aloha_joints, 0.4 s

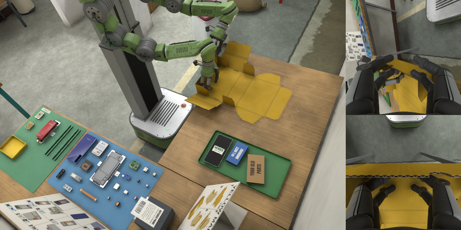R joints -20 4 42 54 43 -124 -26, 518 -36 16, 1 -1 -100, 0 100 -1, 35, tips 19 -26 146, 18 25 145, -18 25 145, -18 -26 146. L joints 11 -19 77 33 97 -135 -54, 448 93 88, -13 -73 -67, 12 66 -74, 41, tips 18 28 146, 18 -29 147, -18 -28 147, -18 25 146. Torso joints 768. Base. Camera 1039 -877 1128, -43 41 -80, 83 53 -17
[0.193, -0.337, 1.347, 0.575, 1.687, -2.356, -0.936, 0.32, 0.018, 0.028, 0.146, 0.018, -0.029, 0.147, -0.018, -0.028, 0.147, -0.018, 0.025, 0.146, -0.355, 0.076, 0.740, 0.934, 0.747, -2.165, -0.462, 0.28, 0.019, -0.026, 0.146, 0.018, 0.025, 0.145, -0.018, 0.025, 0.145, -0.018, -0.026, 0.146, 0.768, 0.000, 0.000, 0.000]

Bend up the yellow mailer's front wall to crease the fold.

[0.197, -0.381, 1.389, 0.587, 1.702, -2.383, -0.925, 0.32, 0.018, 0.028, 0.147, 0.018, -0.029, 0.147, -0.018, -0.028, 0.147, -0.018, 0.024, 0.146, -0.351, 0.079, 0.701, 0.929, 0.727, -2.116, -0.497, 0.29, 0.018, -0.027, 0.146, 0.018, 0.027, 0.146, -0.018, 0.026, 0.146, -0.018, -0.027, 0.147, 0.767, 0.000, 0.000, 0.000]
